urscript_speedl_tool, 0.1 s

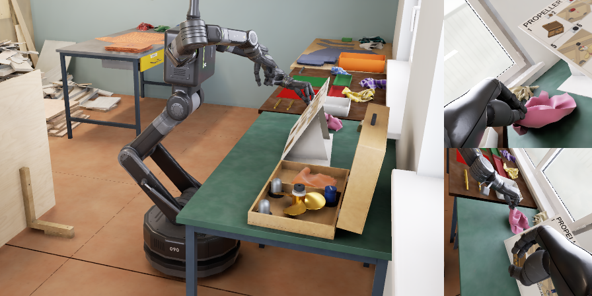R 189 514 2139, 0 100 0, 86 0 50, 20, tips 15 29 124, 23 64 126, 6 64 125, -10 40 66, -21 39 60. L 437 656 2341, 47 80 -36, -66 59 46, 0, tips 14 -42 126, 23 -46 124, 4 -49 127, -10 -41 57, -22 -41 52. Base. Camera 1556, 1 36 93, 100 -2 0

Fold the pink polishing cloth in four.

speedl(in_tool([0.000, 0.000, 0.000, 0.00, 0.00, 0.00]), a=5) # right
rq_move(201) # right
set_thumb([0.000, 0.000, 0.000]) # right
set_index([0.000, 0.000, 0.000]) # right
set_middle([0.000, 0.000, 0.000]) # right
set_ring([0.000, 0.000, 0.000]) # right
set_little([0.000, 0.000, 0.000]) # right
speedl(in_tool([0.040, -0.043, -0.142, -0.30, 0.10, -0.28]), a=5) # left
rq_move(255) # left
set_thumb([0.000, 0.000, 0.000]) # left
set_index([0.000, 0.000, 0.000]) # left
set_middle([0.000, 0.000, 0.000]) # left
set_ring([-0.009, -0.008, -0.009]) # left
set_little([0.000, 0.000, 0.000]) # left
set_base([0.000, 0.000, 0.00])
